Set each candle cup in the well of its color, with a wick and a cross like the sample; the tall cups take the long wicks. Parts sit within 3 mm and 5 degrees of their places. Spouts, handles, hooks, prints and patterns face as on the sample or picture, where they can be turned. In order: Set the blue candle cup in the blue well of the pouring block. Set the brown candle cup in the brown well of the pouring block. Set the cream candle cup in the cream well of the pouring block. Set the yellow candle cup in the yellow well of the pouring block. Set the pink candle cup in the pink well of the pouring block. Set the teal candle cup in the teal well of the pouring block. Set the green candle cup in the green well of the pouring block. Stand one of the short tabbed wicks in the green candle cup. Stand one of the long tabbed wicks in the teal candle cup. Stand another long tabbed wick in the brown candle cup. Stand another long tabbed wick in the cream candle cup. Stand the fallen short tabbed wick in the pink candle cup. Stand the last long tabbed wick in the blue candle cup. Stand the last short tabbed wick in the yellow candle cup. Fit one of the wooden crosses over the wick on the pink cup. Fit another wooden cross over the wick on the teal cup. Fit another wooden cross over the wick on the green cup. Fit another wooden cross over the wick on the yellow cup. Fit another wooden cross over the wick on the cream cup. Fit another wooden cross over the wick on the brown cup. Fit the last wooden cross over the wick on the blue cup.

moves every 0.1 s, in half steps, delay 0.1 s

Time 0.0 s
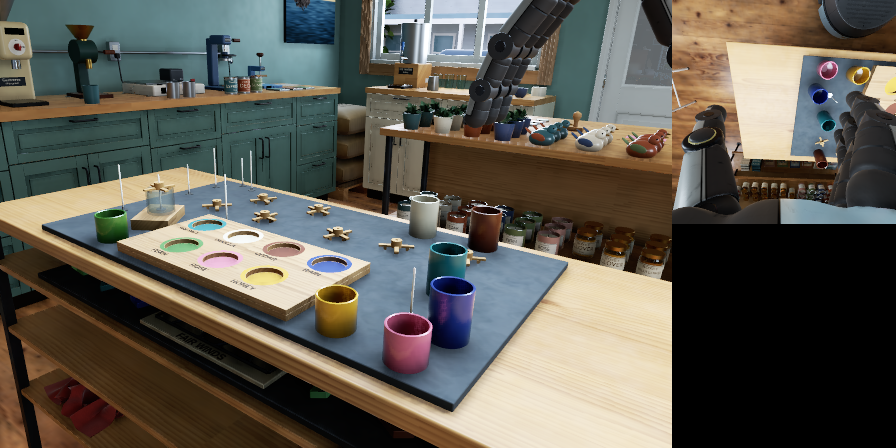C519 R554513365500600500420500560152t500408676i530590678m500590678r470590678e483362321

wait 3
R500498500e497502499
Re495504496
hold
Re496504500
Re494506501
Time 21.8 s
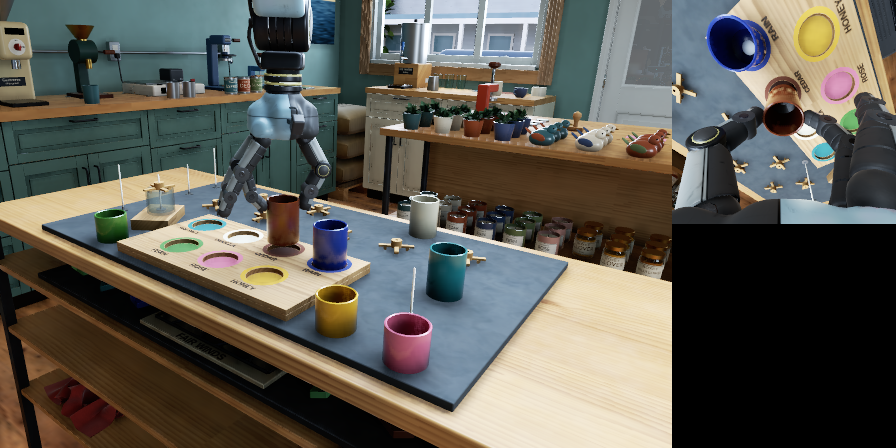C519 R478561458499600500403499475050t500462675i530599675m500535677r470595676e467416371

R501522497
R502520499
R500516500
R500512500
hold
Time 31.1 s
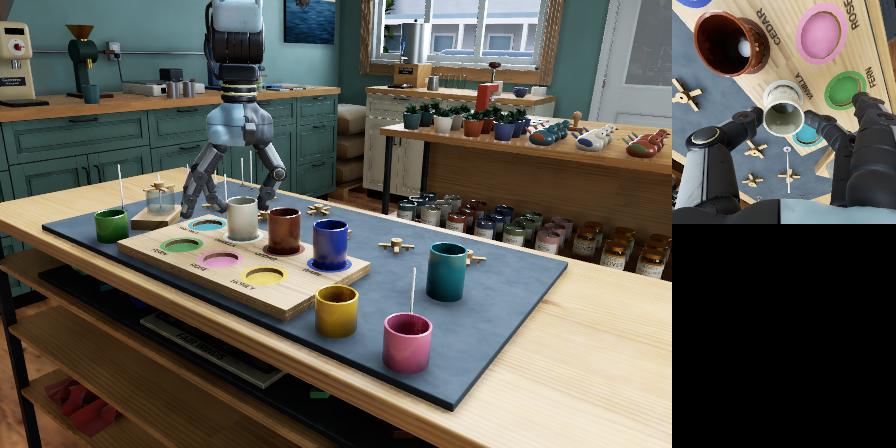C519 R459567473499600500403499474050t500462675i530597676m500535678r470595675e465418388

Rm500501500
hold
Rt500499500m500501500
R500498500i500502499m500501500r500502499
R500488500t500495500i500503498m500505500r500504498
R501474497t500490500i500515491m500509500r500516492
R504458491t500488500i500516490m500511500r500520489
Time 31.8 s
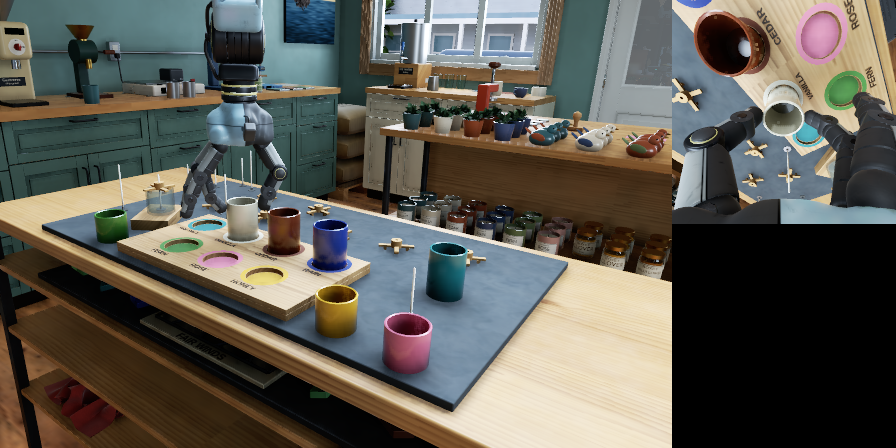C519 R459566473499600500403499474056t500459675i530598675m500538678r470596675e464418388

R510448481i500516490m500510500r500516490
R526458456i500514490m500506500r500514490
R541474426i500511492r500510492
R551492407
R555498402i500503497r500502498
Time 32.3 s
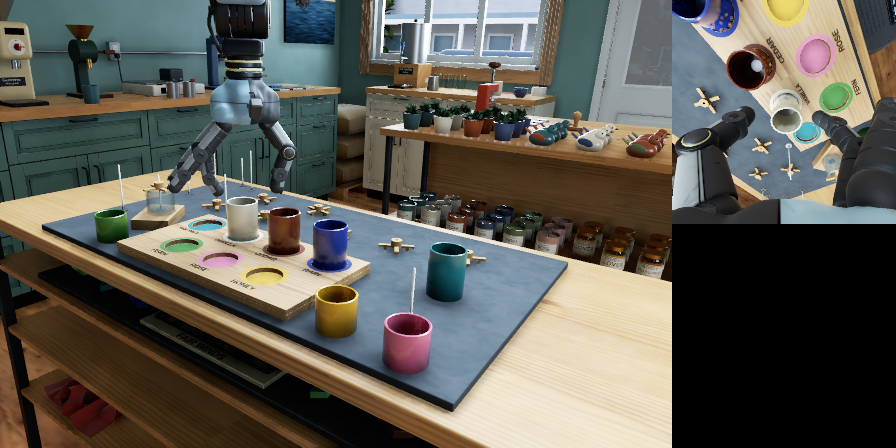C519 R463556464499600500404499474079t500448676i530621660m500550678r470622659e461411376

R557504401i500503497r500504497
R556502400e500494415
R556502400i500504496r500503497e498498416
R556502400r500501499e494496421
R555504402e491496427
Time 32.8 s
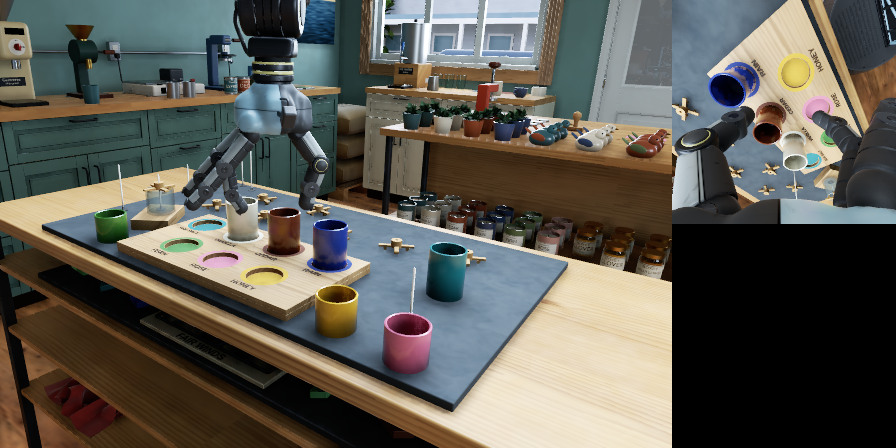C519 R478556438499600500404499474080t500447675i530622660m500550678r470625657e460409355

R555502402500502500500i500503497e489498428
R555504402
R555506402
R552516409498500501500
R547528416i500503497
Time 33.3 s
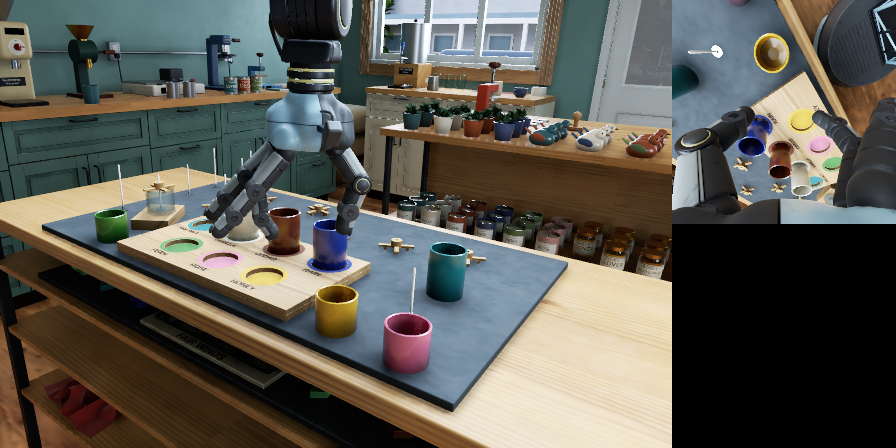C519 R492557413499600501403499474080t500447675i530621660m500550678r470625657e458409336

R536542438
R521546460
R509538483i500503497
R502526495
R500512500i500503497
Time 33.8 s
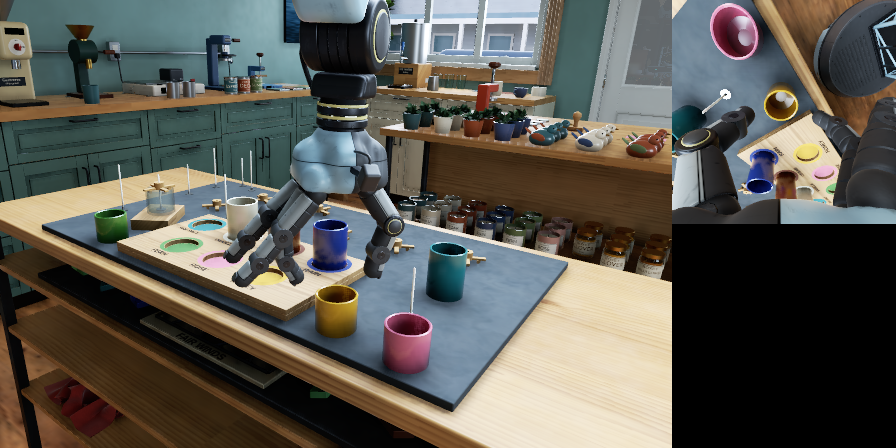C519 R500567399498600500403498474080t500447675i530620662m500550678r470625657e462415328

Ri500503497
Ri500506495
hold
Ri500508493
Ri500503497
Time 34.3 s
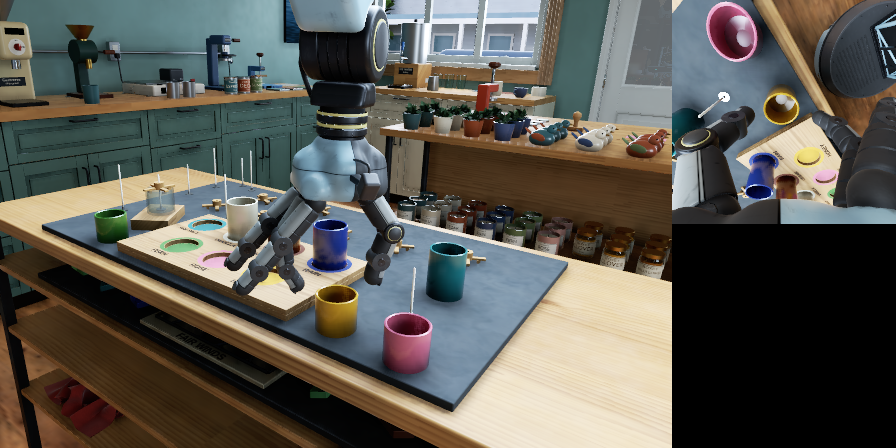C519 R500568399499600500403499474080t500447675i530621660m500550678r470625657e462415329

hold
hold
R501508502t500504500m500496500
R504520502t500507500m500493500
R504530502t500510500m500490500
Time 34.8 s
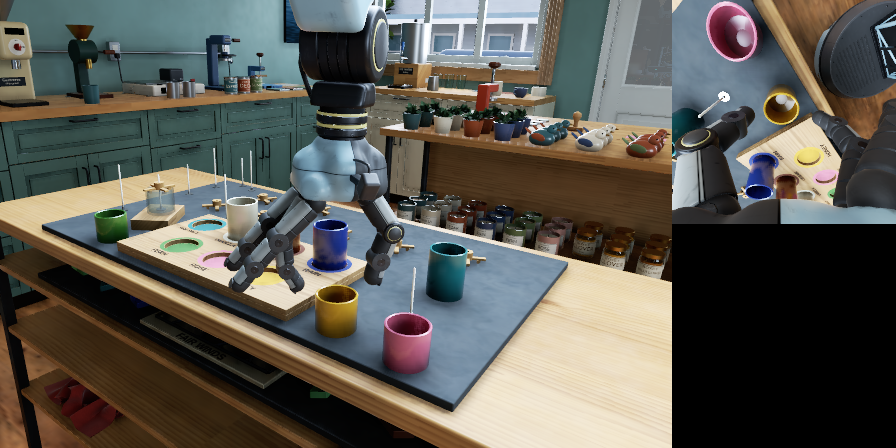C519 R500569399499600500403499474079t500448676i530624657m500550678r470625657e463415329

R501534502t500512500m500489500
R500528500t500512500m500488500
R498518501t500501500m500498500
R500508500t500504499i500497502m500493498r500497503
Rt500509498i500493506m500486496r500493506
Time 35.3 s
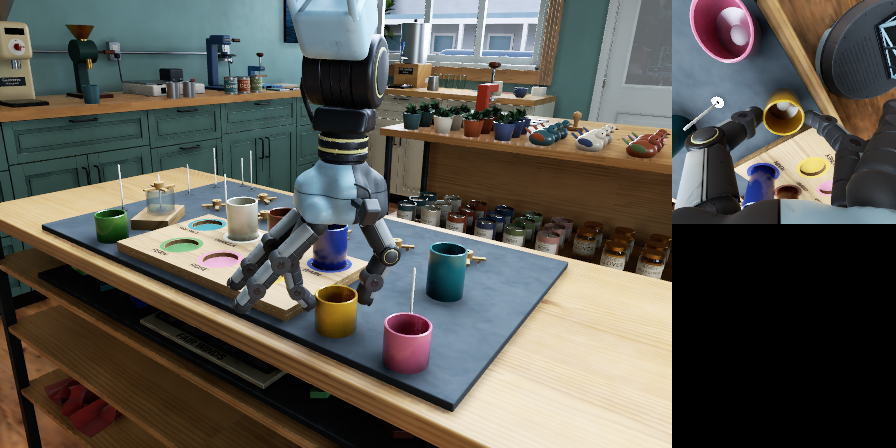C519 R500576399499600500403499474053t500460676i530624657m500536678r470625657e467419331

Rt500513497i500492506m500480495r500493506
Ri500492506m500482496r500492506
Rt500514497i500492506m500481495r500492506
Ri500492505r500492506
Ri500492505r500492505
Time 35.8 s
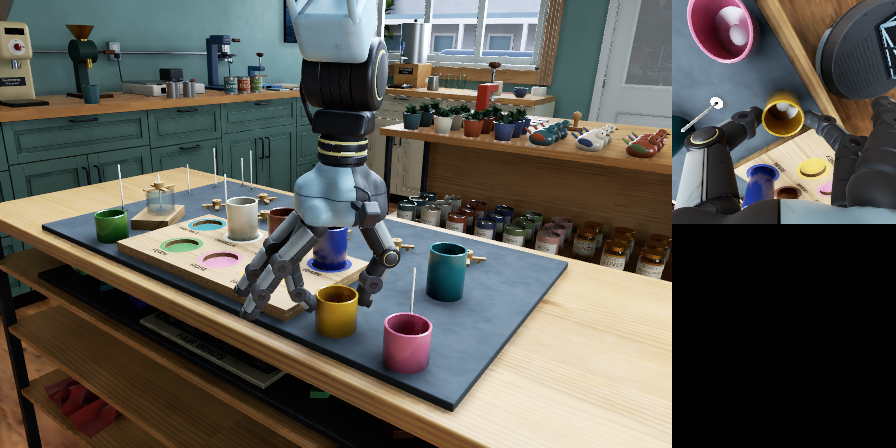C519 R500576399499600500403499474050t500461675i530614665m500534677r470615665e467420331

R500490500i500492505r500492505
R497476502500502500500i500492505m500481495r500492505
R488458511499510498500i500492504r500492505
R477446524499516498500i500492504r500493504
R459452549500520500500i500493504r500496502
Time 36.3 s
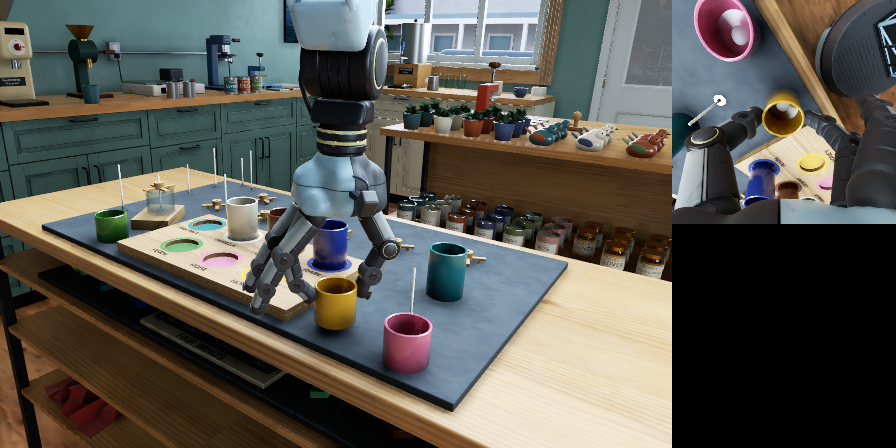C519 R500572400499600500403499477049t500461675i530602673m500534677r470603673e464416332

R442468565500524500500e477468550
R433484577500526500500r500498501
R428492580500526500500
R433496577500524500500
R438502569500522500500
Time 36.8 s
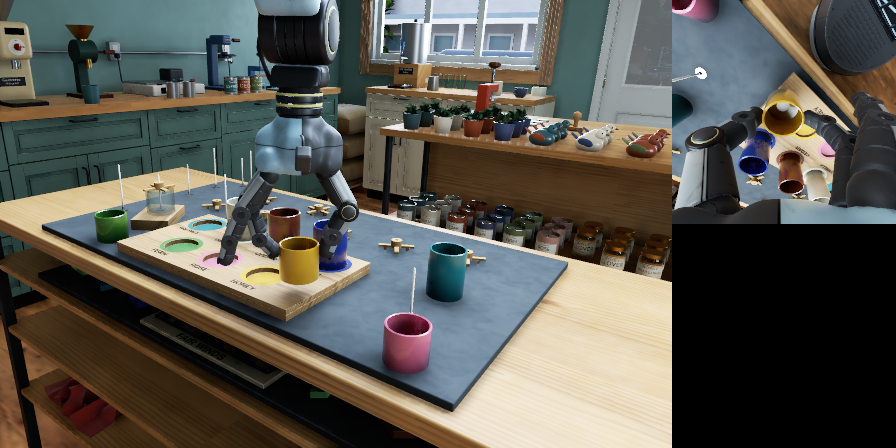C519 R485564416500600500400500498049t500461675i530595676m500534677r470598675e458408346

R449506556501518502500
R460510543501514502500
R477514524501508502500
R491516512500504500500
R498510504
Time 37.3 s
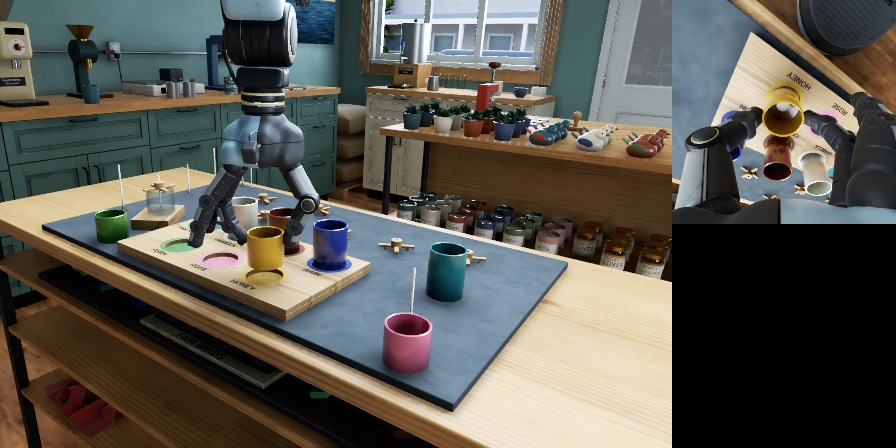C519 R474566429499600500401499513049t500462675i530595676m500534677r470598676e457406360

R498502501
hold
hold
hold
R500506500
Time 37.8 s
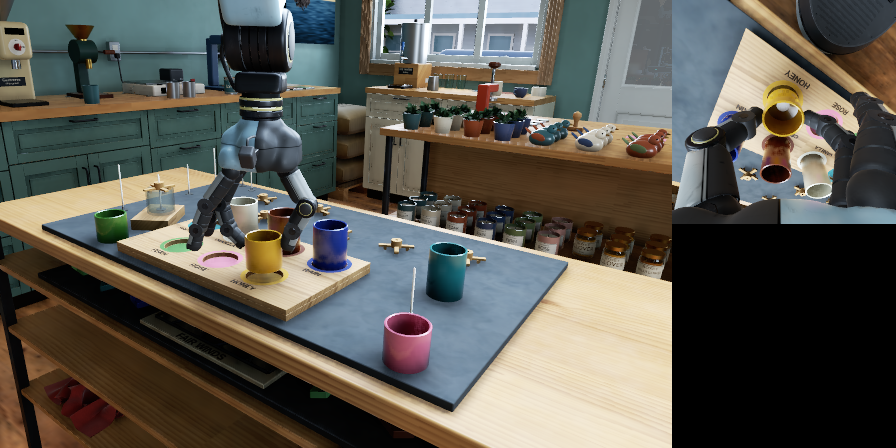C519 R473568430499600500401499513049t500462675i530595676m500534677r470598676e458407361

R499514498
R499520498
R500520500
R500516500
R500512500
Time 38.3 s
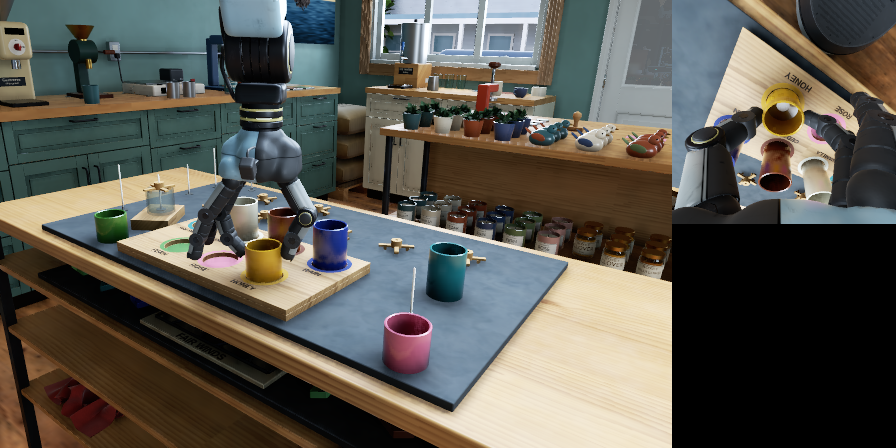C519 R473572430499600500401499513049t500462675i530595676m500534677r470598676e460408363

R500506500
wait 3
R500500500t500507499m500490498
R500502500t500501500m500499500
Rt500499500m500501500
hold
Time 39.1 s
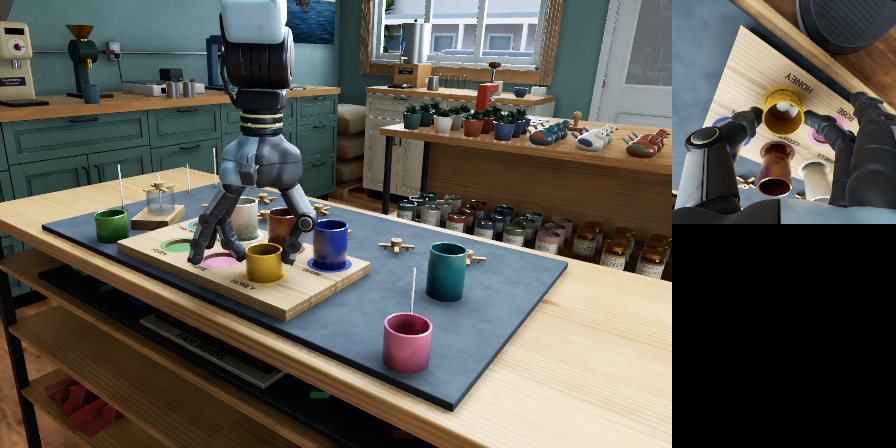C519 R473573430499600500401499513051t500461675i530595676m500535677r470598676e461409364

Rt500499500
R500498500t500499500m500501500
R499488498t500495500i500502499m500505500r500502499
R499476498t500490500i500515492m500511500r500514492
R502456496t500488500i500517491m500513500r500520487
R508444491t500491500i500516490r500519487
